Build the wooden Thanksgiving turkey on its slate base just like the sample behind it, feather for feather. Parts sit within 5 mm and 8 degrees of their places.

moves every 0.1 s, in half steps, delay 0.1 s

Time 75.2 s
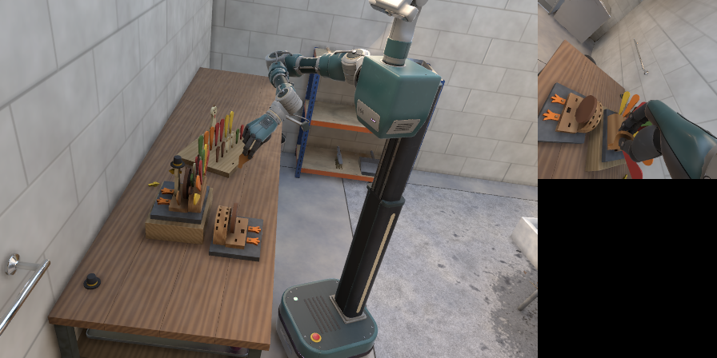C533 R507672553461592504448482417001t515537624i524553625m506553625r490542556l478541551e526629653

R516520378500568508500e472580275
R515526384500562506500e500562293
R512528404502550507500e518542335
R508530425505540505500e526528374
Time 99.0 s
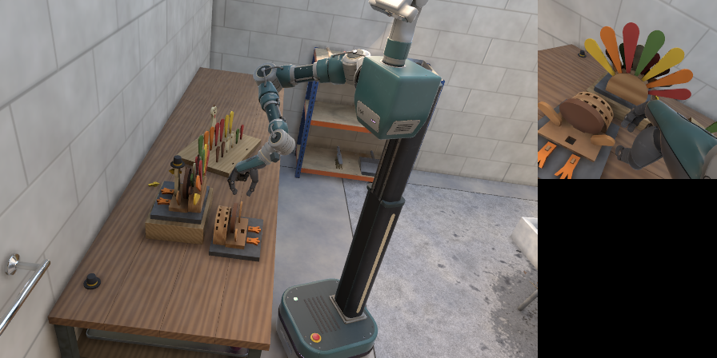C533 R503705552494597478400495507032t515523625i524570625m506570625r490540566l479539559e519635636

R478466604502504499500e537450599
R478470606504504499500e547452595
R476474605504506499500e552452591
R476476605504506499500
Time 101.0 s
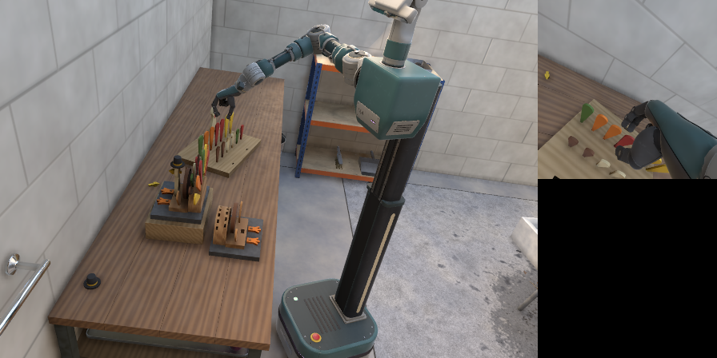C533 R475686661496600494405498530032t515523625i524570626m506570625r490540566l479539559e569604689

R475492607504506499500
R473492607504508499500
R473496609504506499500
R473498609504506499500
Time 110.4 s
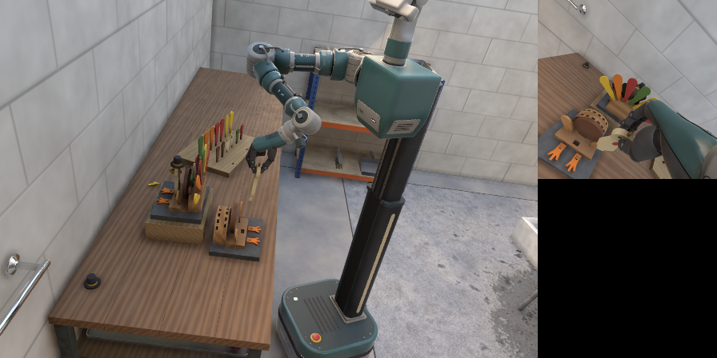C533 R515677535483599499401483502006t515535624i525556626m507558625r490543556l478542551e509608606

R506590469476504520500
R502566484
R498536493495502503500
R501514498
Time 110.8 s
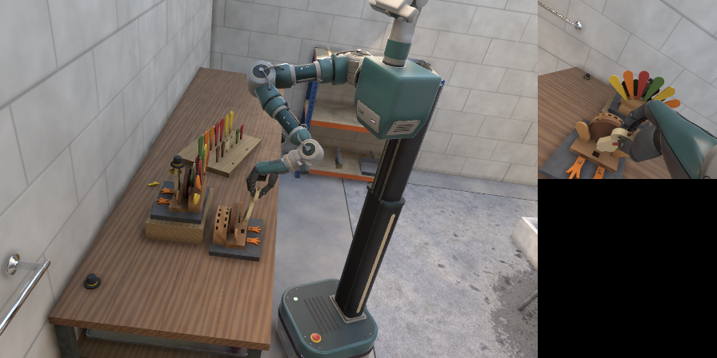C533 R515693528471595487404472508006t515535624i525556626m507558625r490543556l478542551e511621595

R502504499
hold
hold
Rt504521492
hold
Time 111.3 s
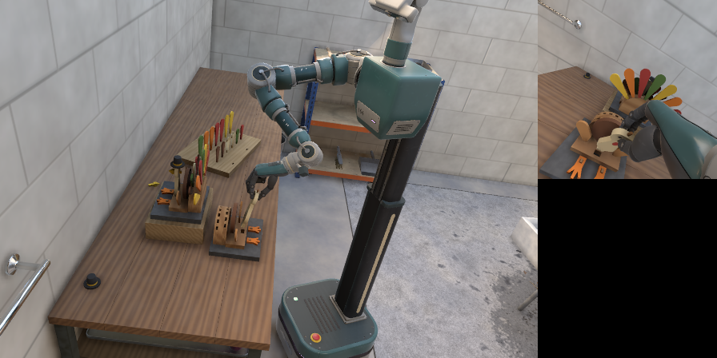C533 R515694528471595486404472508006t515535624i525556626m507558625r490543556l478542551e512623595

hold
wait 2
R501500502
R499502502
hold
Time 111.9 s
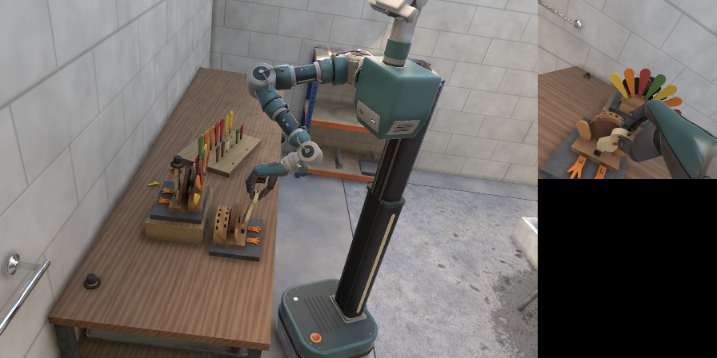C533 R515694529471595486404472508007t516535624i525556626m507557625r490543556l478542551e512623595

R502500501
hold
hold
R506512500498502501500
R508526500496504501500
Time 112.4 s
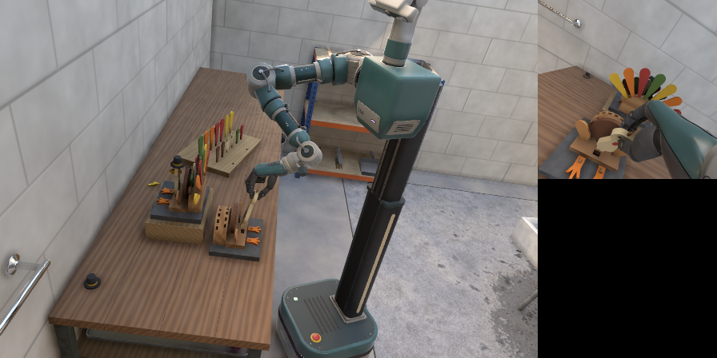C533 R515694529471595486404472508007t516535624i525556626m507557625r490543556l478542551e512623596

R508526500e505518495
R504516499e501504496
R502508499
hold
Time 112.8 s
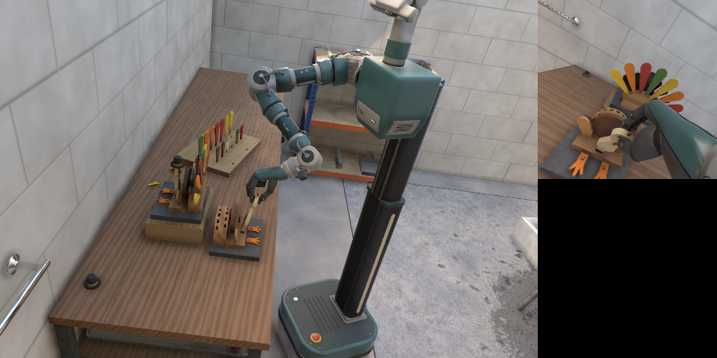C533 R515699529471594485405472510007t516535624i525556626m507557625r490543556l478542551e513626595

R503502505
R504502507502500501500
R505500497509502498500
R504500478519504499500
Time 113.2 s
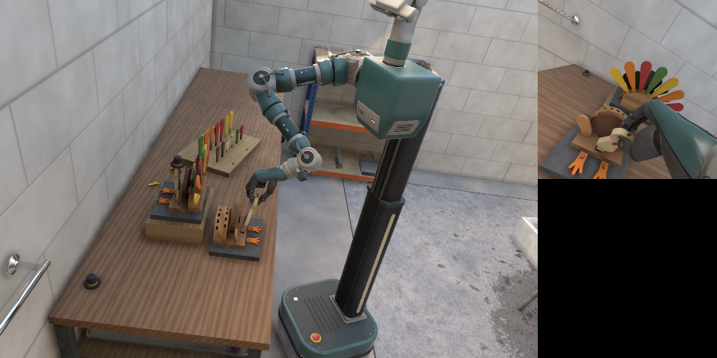C533 R515700530471594485405472510007t516535624i525556626m507557625r490543556l478542551e513626596

R503498466523506498500
R505500466523506500500
R510500478515504500500
R511500489507502498500
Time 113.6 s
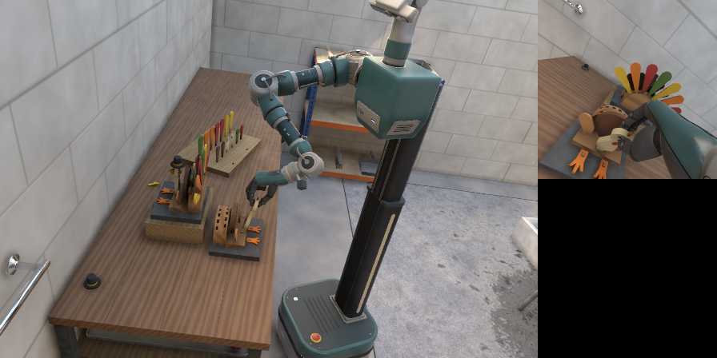C533 R516700526472596499405472510007t516535624i525556626m507557625r490543556l478542551e514627587

R497500497501500490500
R478498498499500479500e489482526
R465496499499500475500e483474539
R465496499499500475500e485478540
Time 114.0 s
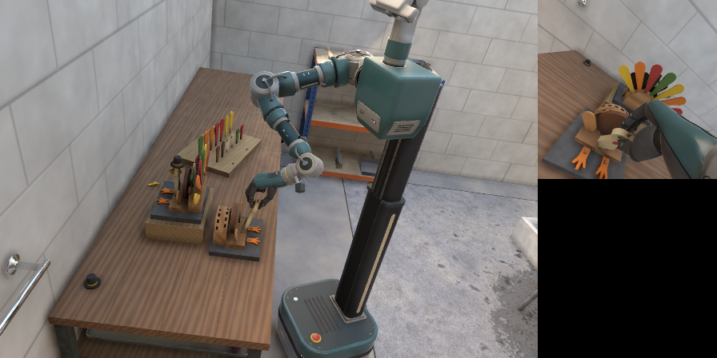C533 R515700524478598502403478510007t516535625i525556626m507557625r490543556l478542551e514626587

R471500500497500479500e490488537
R475498500499500481500e492488529
R485498500499500489500
hold
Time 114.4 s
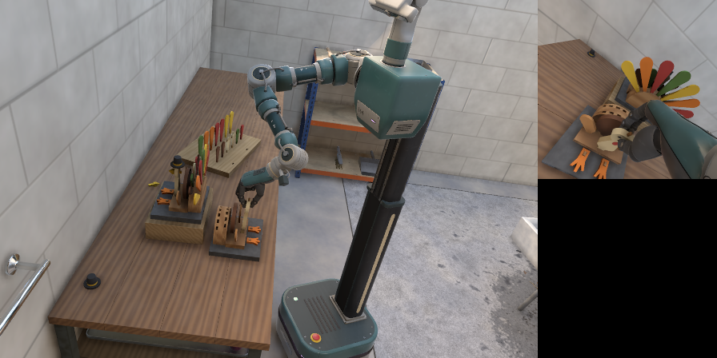C533 R509700524494600501401494510007t516535625i525556626m507557625r490543556l478542551e512623594

hold
hold
hold
R502506499
R502512499
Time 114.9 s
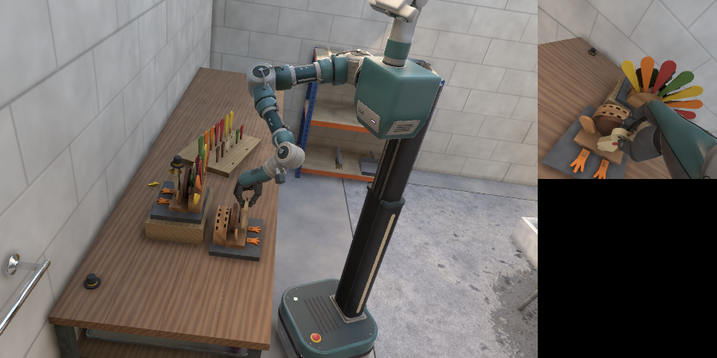C533 R508700524496600501401496510007t516535625i525556626m507557625r490543556l478542551e512623595

R502514499
R502510499t503516494i497492497m499493496
Rt501505499i499497499m499497499
Rt500499500i500501500m500501500
